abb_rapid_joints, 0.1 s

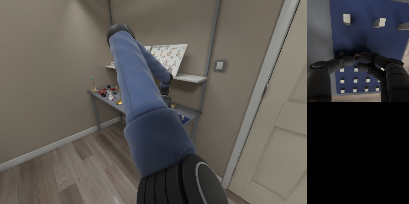R joints 135 35 98 96 46 36 -26, 251 -965 773, -9 4 -99, -89 44 10, 8, tips 0 -19 159, 15 14 161, -15 9 159. Torso joints 432. Base. Head -72 22. Camera 82 -97 1284, 28 -88 -39, -95 -31 0
MoveAbsJ [134.7,35.4,97.9,96.1,45.8,36.0,-26.2], vmax, fine, tool0;
g_MoveTo 8.2;
Set_thumb [0.0,-19.2,158.6];
Set_index [15.2,14.3,161.0];
Set_middle [-15.2,8.7,159.1];
Set_torso [431.6];
Set_base [0.0,0.0,0.0];
Set_head [-72.2,22.3];

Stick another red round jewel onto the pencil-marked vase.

MoveAbsJ [135.3,34.6,97.4,96.1,46.1,36.8,-25.8], vmax, fine, tool0;
g_MoveTo 0.0;
Set_thumb [0.0,-16.4,157.5];
Set_index [15.2,10.7,159.6];
Set_middle [-15.2,8.3,158.9];
Set_base [-0.1,0.0,0.0];
Set_head [-72.1,22.4];
